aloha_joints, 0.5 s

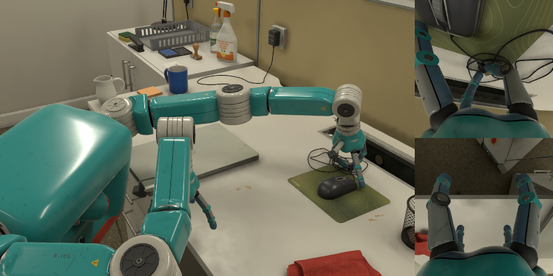R joints 106 21 -54 104 98 -108 16, 353 27 61, 0 0 -100, 0 100 0, 126, tips 0 -73 123, 72 0 123, 0 72 123, -72 0 123. L joints 102 44 -71 27 -103 89 -156, 711 417 20, 16 21 -96, -93 -31 -22, 9, tips 0 11 123, 96 0 109, 0 -11 123, -96 0 109. Torso joints 173. Camera 631 -652 674, -26 83 -49, 96 29 -2
[1.783, 0.775, -1.235, 0.478, -1.805, 1.553, -2.729, 0.07, 0.000, 0.011, 0.123, 0.096, 0.000, 0.109, 0.000, -0.011, 0.123, -0.096, 0.000, 0.109, 1.847, 0.370, -0.945, 1.810, 1.714, -1.882, 0.285, 1.00, 0.000, -0.073, 0.123, 0.072, 0.000, 0.123, 0.000, 0.072, 0.123, -0.072, 0.000, 0.123, 0.173]

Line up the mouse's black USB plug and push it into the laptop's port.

[1.780, 0.771, -1.235, 0.469, -1.805, 1.547, -2.734, 0.07, 0.000, 0.011, 0.122, 0.096, 0.000, 0.109, 0.000, -0.011, 0.123, -0.096, 0.000, 0.108, 1.846, 0.370, -0.945, 1.809, 1.714, -1.882, 0.284, 1.00, 0.000, -0.073, 0.123, 0.072, 0.000, 0.123, 0.000, 0.072, 0.123, -0.072, 0.000, 0.123, 0.173]
